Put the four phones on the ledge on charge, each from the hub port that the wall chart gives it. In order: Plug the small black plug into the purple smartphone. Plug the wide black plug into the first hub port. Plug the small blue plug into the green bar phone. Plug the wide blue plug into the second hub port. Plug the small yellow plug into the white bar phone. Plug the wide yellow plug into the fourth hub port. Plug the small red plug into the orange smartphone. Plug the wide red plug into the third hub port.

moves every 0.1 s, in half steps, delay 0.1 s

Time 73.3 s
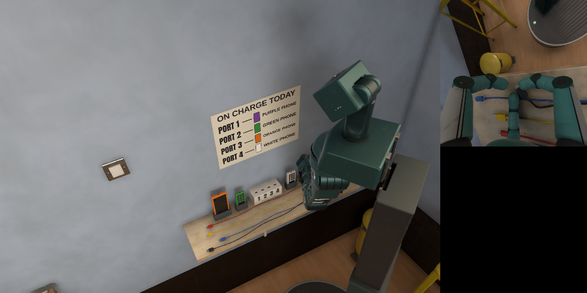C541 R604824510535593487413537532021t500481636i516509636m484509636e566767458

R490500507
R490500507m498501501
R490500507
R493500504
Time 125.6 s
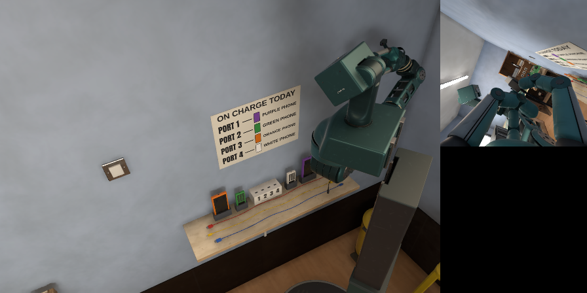C541 R614650519402488483490599488026t500530607i516509638m486508638e624690481

hold
hold
hold
hold
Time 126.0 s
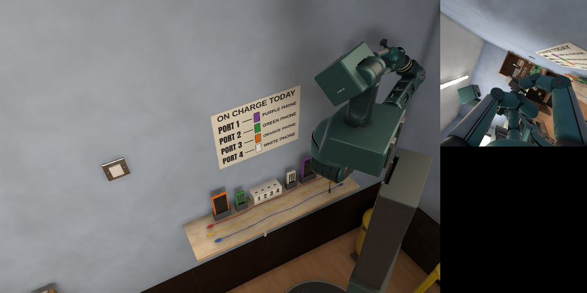C541 R614650519402488483490599488026t500530606i516509638m486508638e624690481

hold
hold
hold
hold
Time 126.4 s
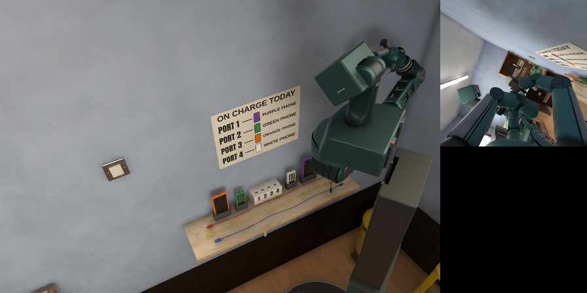C541 R614650519402488483490599488026t500530606i516509638m486508638e624690481

hold
hold
hold
hold
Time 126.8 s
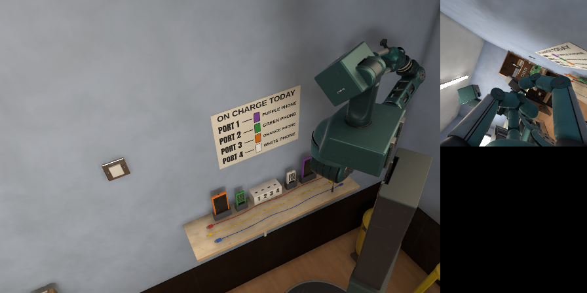C541 R614650519402488483490599488026t500530606i516509638m486508638e624690481

hold
hold
hold
hold
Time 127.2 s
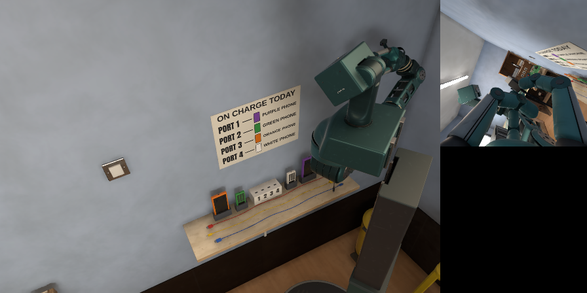C541 R614650519402488483490599488026t500530606i516509638m486508638e624690481

hold
hold
hold
hold
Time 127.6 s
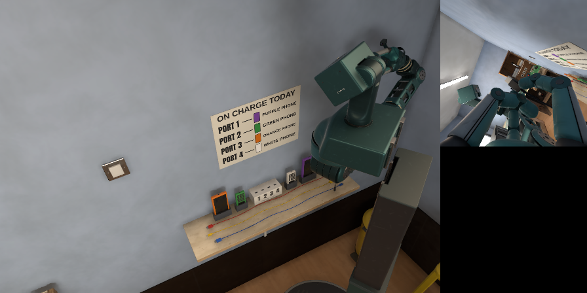C541 R614650519402488483490599488026t500530607i516509638m486508638e624690481

hold
hold
hold
hold
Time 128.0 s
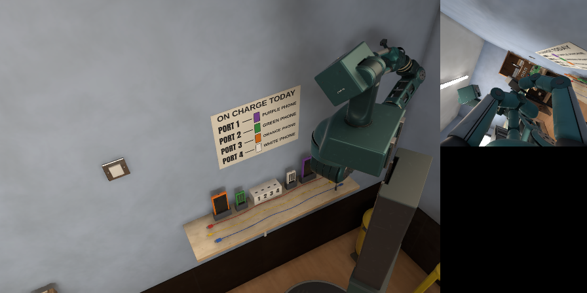C541 R614650519402488483490599488026t500530606i516509638m486508638e624690481

hold
hold
hold
hold
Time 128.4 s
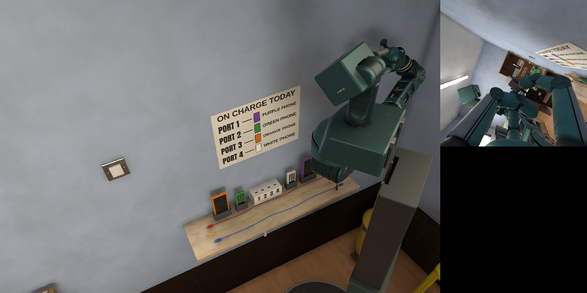C541 R614650519402488483490599488026t500530606i516509638m486508638e624690481

hold
hold
hold
hold
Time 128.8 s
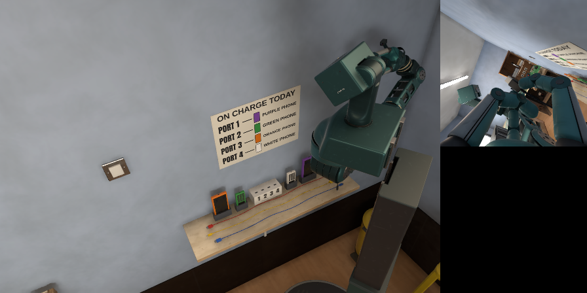C541 R614650519402488483490599488026t500530606i516509638m486508638e624690481

hold
hold
R497502499
R490504495501496497500
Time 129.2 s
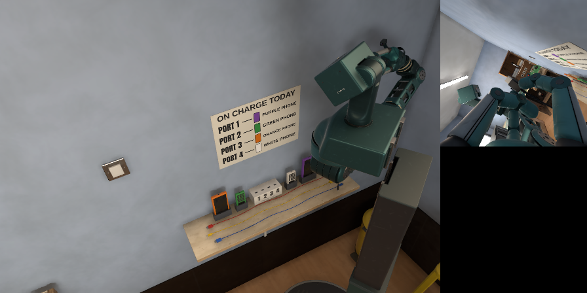C541 R614650519402488483490599488026t500530606i516509638m486508638e624690481

R480510491503494493500
R468514487505490490500
R457518482506486487500
R449518476509484485500
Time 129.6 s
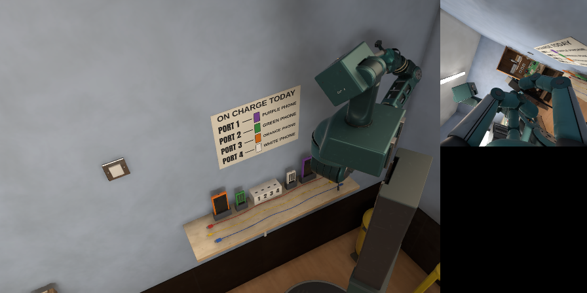C541 R609653517403494478496599490026t500530607i516509638m486508638e622693482

R438518471513482480500
R426516467516480477500
R416514462521478474500
R400518456523478473500
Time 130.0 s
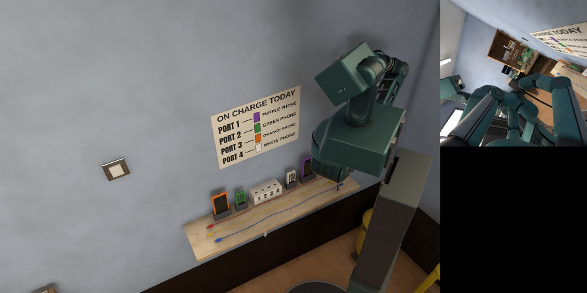C541 R595657510407512465512599501026t500530606i516509638m486508638e617700485

R386522450524482475500
R380530447521488484500
R376538445515492493500
R379548443507498500500
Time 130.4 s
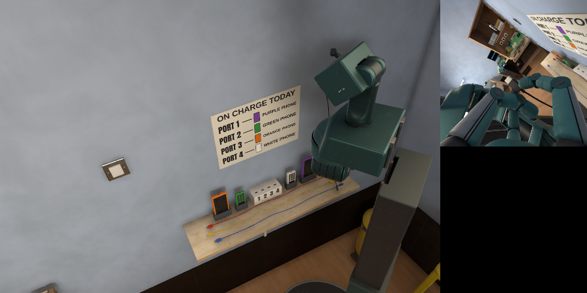C541 R572663500415532459526595519026t500530606i516509638m486508638e606709489

R383556445
R389564446
R390572448499502498500
R395580452498502494500
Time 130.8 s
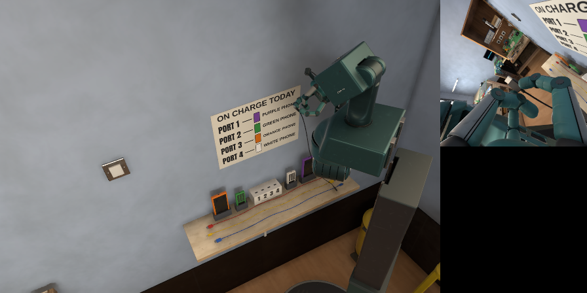C541 R547676488415533459526594521026t500530607i516509638m486508638e591728485

R397586455497500492500
R399590458496500491500
R400592460498502489500
R400594460501502487500
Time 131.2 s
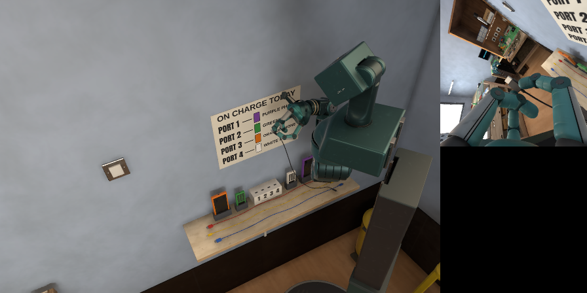C541 R526694478417538459533592520026t500530606i516509638m486508638e575744474

R404594460501502487500
R406596458504500488500
R407598456504500488500
R410602453505500485500
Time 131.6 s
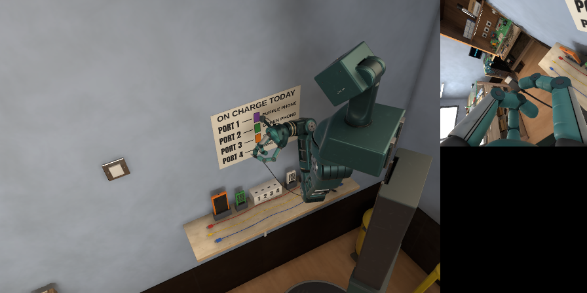C541 R508712471420545460540589521026t500530607i516509638m486508638e563755458

R413602454505500485500
R414604456506500484500
R415606457506500484500
R418608458506500484500
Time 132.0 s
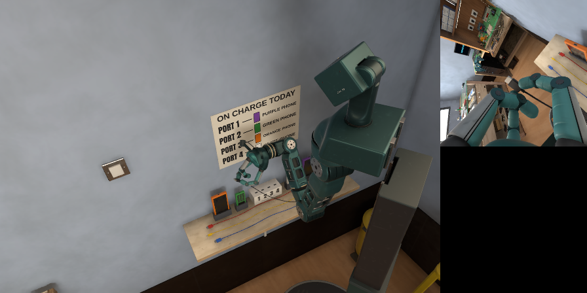C541 R487736460427556461550583525026t500530606i516509638m486508638e557761441

R419610460507502481500
R421614463509502480500
R424616464510502482500
R428616463511502481500
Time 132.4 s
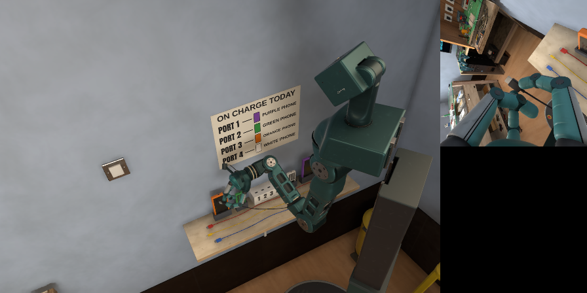C541 R470759451435567464560574529026t500530606i516509638m486508638e556762431

R434612464511502481500
R439606468512502482500
R444602469512500482500
R448596472511500483500
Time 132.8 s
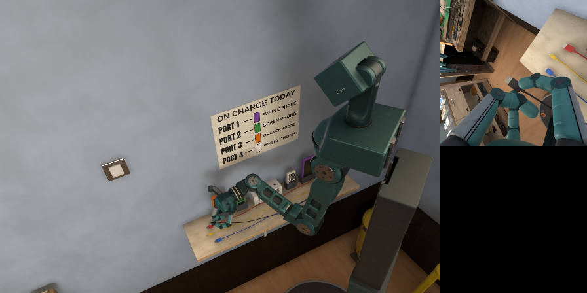C541 R457782444444577470570563534026t500530607i516509638m486508638e554763429

R453590476510502486500
R459584481508504487500
R466580484508504487500
R472574487508504490500
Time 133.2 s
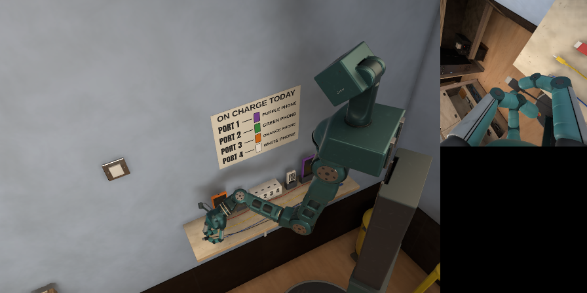C541 R449798439452584475575555537026t500530606i516509638m486508638e548762429

R477566491506504491500
R482558495505504492500
R487552494505502492500
R491544497503502493500
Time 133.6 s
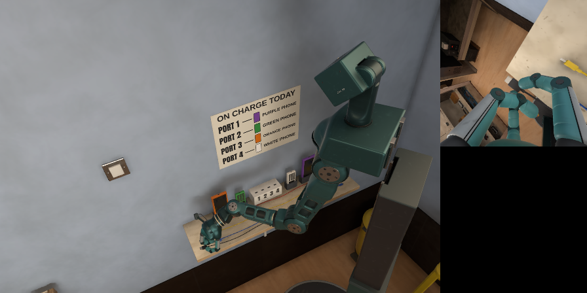C541 R443814437458588480580547537026t500530607i516509638m486508638e543760430

R493536497503502493500
R496526498504502495500
R498520497
R499512498502502499500
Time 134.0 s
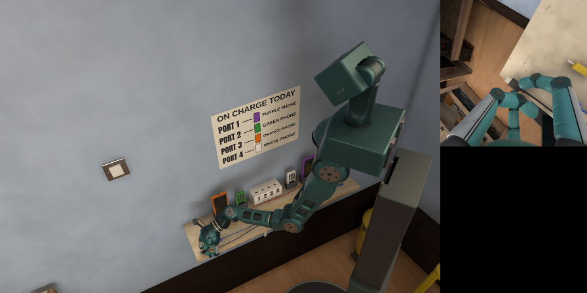C541 R442821436461591483583542537026t500530606i516509638m486508638e539759430

hold
hold
R500504500
R499508503
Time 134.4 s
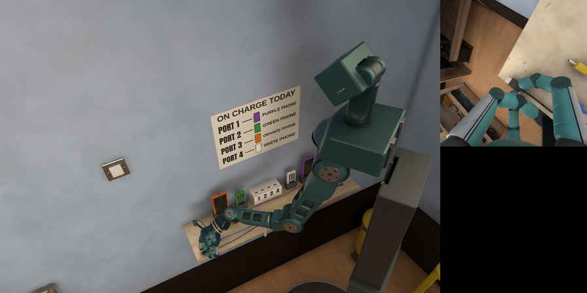C541 R442822436462591483583542537026t500530606i516509638m486508638e538759430

R499510503
R499508503
R500506500
R500506500
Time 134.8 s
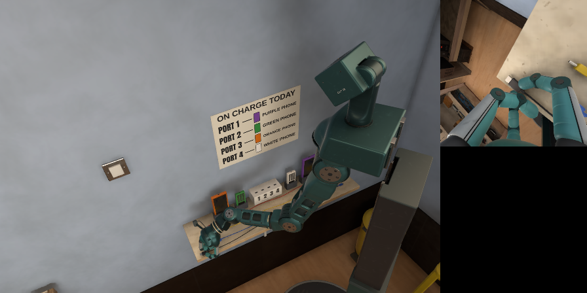C541 R442824436461591483583542537026t500530606i516509638m486508638e538759430

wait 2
Rt500500499i494496496m506497496
Rt500499500i499500500m501500500
Rt500499501i501500500m499500500
Rt500498502i502501500m498501500
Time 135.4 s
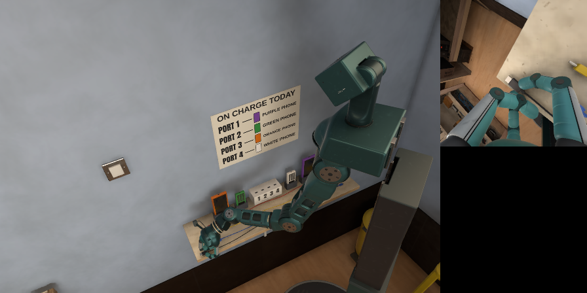C541 R442824436461591483583542537026t500530606i516509638m486508638e537759431

Rt500498501i503501500m498501500
Rt500495503i503502500m497502500
Rt500473519i508505500m493504499
Rt500464523i514508500m487508499
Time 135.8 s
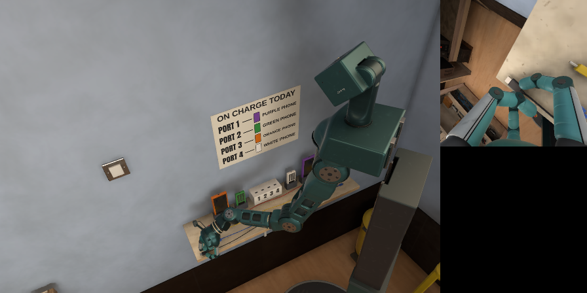C541 R442824436462591483583542537026t500527608i517510637m485509637e537759431

Rt500465519i515509500m488507499
Rt500474511i514508501m495503500
Rt500484506i510506502m502499500
Rt500491503m505497500
